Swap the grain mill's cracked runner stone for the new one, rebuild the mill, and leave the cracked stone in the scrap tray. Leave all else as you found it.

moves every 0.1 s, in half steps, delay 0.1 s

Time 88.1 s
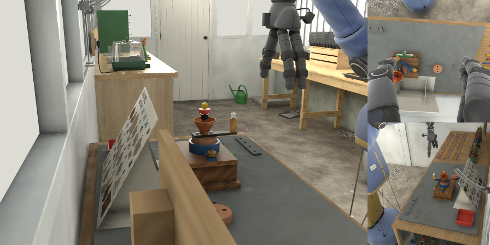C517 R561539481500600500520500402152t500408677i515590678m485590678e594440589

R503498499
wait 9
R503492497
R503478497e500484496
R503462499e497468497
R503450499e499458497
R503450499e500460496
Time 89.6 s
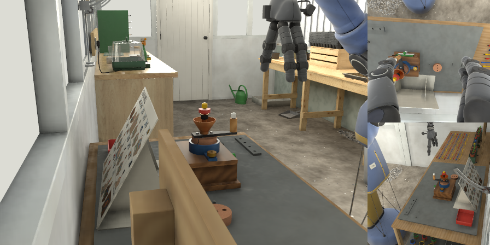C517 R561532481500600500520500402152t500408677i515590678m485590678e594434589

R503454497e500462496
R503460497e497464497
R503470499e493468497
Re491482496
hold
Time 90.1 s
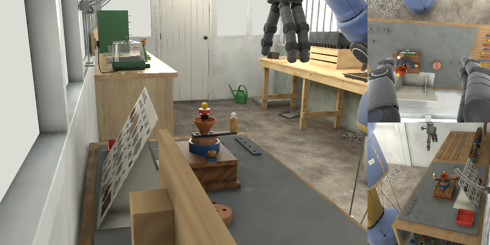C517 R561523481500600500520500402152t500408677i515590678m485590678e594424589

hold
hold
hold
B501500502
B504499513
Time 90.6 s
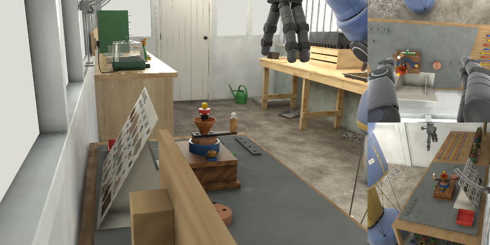C517 R561523481500600500520500402152t500408677i515590678m485590678e594424588

B510498529
B515497543
B516497547
B513498539
B508499522
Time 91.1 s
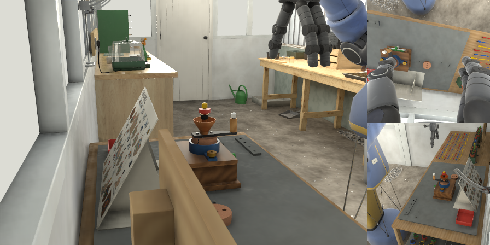C517 R566524460500600500533500406152t500408677i515590678m485590678e584425571

hold
hold
hold
hold
hold
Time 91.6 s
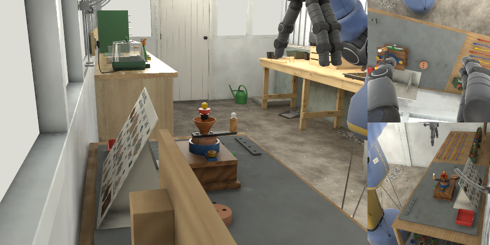C517 R567523459500600500535500406152t500408677i515590678m485590678e583424570

hold
hold
R500482504t500501500i500499500m500499500
R491468512t500510500i500490500m500490500e524476510
R470462533t500512500i500488500m500488500e532466528
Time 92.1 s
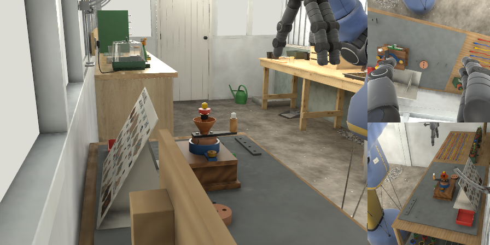C517 R566520460500600500535500406152t500411677i515587679m485587679e586422571

R449466557t500511500i500489500m500489500e515474545
R429488577t500508499i500490499m500490499e485494559
R419516584t500507500i500489500m500489500e469508563
R419536584t500506500i500489500m500489500e460516562
R423542581t500506500i500488500m500488500e450528560
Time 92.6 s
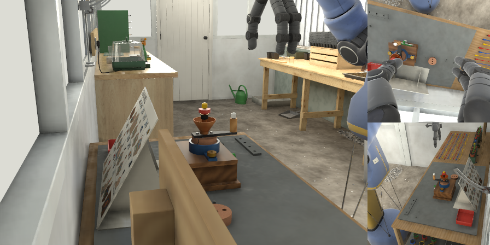C517 R547521479500600500535499406120t500426677i515569678m485569678e583420587

R428546579t500507500i500489500m500489500
R428550579t500507500i500489500m500489500
R428552579t500508500i500488500m500488500
R429556577t500509500i500488500m500488500e463532550
R431562576t500509500i500488496m500488496e464532546
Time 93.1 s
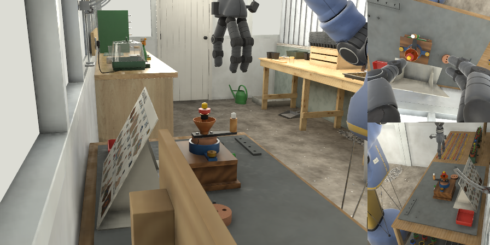C517 R527535501500600500535500406092t500437677i515552678m485552678e571428603

R436568569t500509500i500488490m500488490e464536542
R451574554t500509500i500488484m500488484e461542532
R468578537t500509500i500489486m500489486
R487562516t500511494i500490491m500490491e463546513
R499542504t500512489i500490497m500490497e469538507
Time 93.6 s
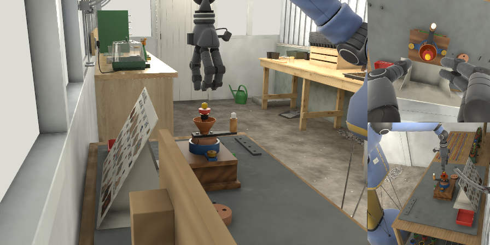C517 R515554514501600500535500406059t500451676i515533661m485533661e561439612

R503518499t500512484i500490499m500490499e484520502
Rt500512487i500489500m500489500
Rt500510492i500494500m500494500
Rt500507497i500495500m500495500
Rt500506499
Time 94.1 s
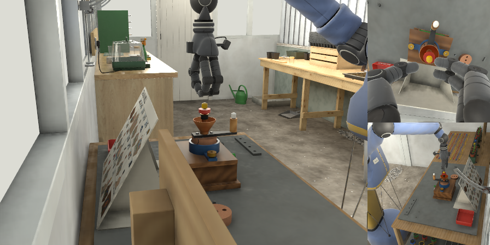C517 R515557514500600500535500406029t500469659i515521660m485521660e560441612

Rt500505500
R503496497t500508500
R506496496
R506496496t500506500
Rt500501499i500499499m500499499
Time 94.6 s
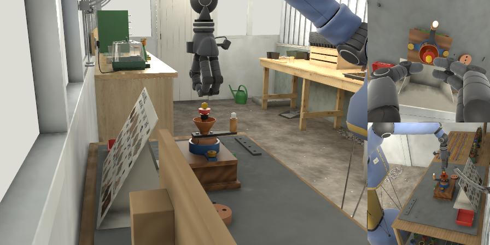C517 R515557513500600500535500406018t500478659i515519660m485519660e560441612

Rt500501500i500500499m500500499
Rt500501500
R501504498i500501500m500501500
R496520499
R496534499
R498540499
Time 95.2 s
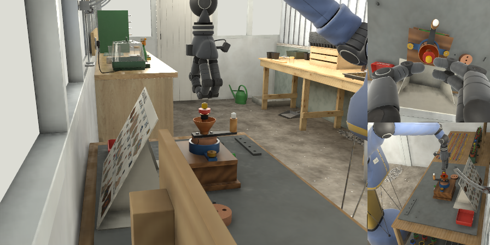C517 R514561513500600500535500406017t500480659i515519660m485519660e558443611

R503536499
R504526500
R504516500
R503506499
hold
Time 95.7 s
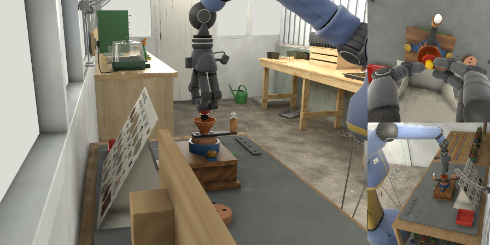C517 R514568513500600500535500406017t500480658i515519659m485519660e555447611

Ri500500501
Rt500499501
Rt500504501i500496501m500496501
hold
Rt500504500i500495500m500495500
Rt500499500i500500501m500495500
Rt500498500m500495500
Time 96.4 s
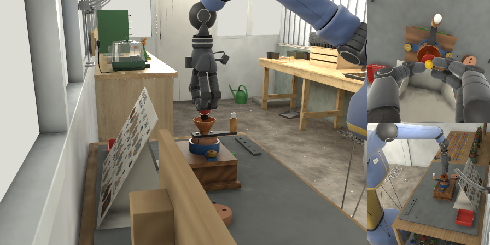C517 R514567513500600500535500406010t500483659i515516660m485514660e555447611

Ri500501500m500495500
Rm500495500
Rt500502500i500499500m500499499
Rt500507497i500494498m500496497
Rt500512494i500490496m500493495
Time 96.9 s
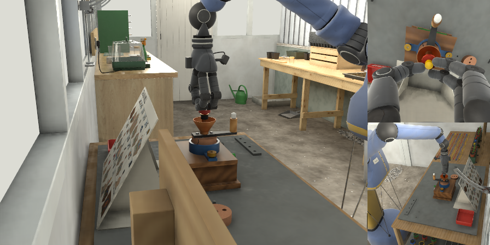C517 R514568513500600500535500406007t500483658i515516659m485509659e555447611

Rt500513492i500488494m500491494
Rt500513493i500488495m500492496
Ri500487495
R502498501
Rm500498500
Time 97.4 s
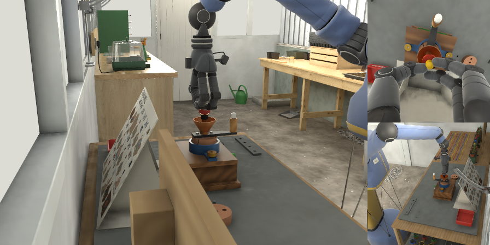C517 R514568514500600500535500406000t500486657i515516659m485500655e555447612

Rt500512494i500485494
R502500501
hold
hold
R502500501
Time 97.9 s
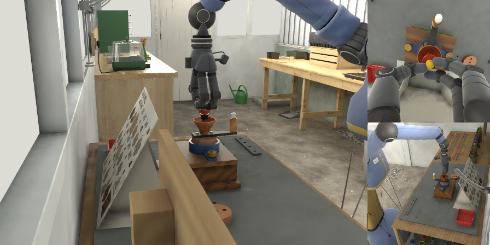C517 R514568514500600500535500406000t500487658i515516660m485500655e555447612

R502498501e502498494
R502494501
R503492499
R503488499i500483492m500497499
R503486499
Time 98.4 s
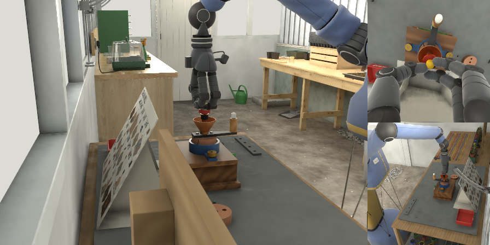C517 R513567514500600500535500406000t500487658i515516661m485500656e556446612

R503486499t500512493i500482491m500496498
R504490500
R503490499
R503490499
R503490499
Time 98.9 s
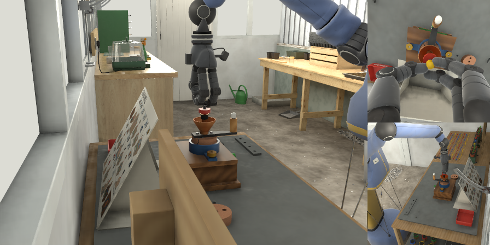C517 R513565514500600500535500406000t500487658i515516661m485500656e557445612

R503488499
R503486499
R503486499
hold
hold
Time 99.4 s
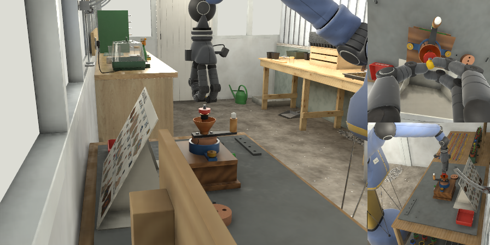C517 R513562514500600500535500406000t500488658i515516661m485500656e558444612

hold
R505480498t500510495i500484492m500497499
R510462497t500508496i500485493m500499500
R530452488500504500500t500506497i500486493m500500501e517478496
R555458476500508500500t500505498i500487494m500501501e516478491
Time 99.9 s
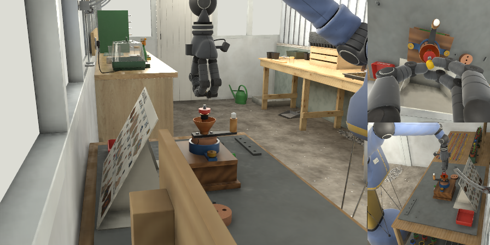C517 R516556513500600500534500406000t500487658i515516661m485500656e560441612

R581484463500510500500t500505498i500488494m500502501e506492485
R598520455500514500500t500505498e491510479
R599552455501516498500t500504498i500489495
R593570461501518498500m500501501
R583588470500520500500e465548473
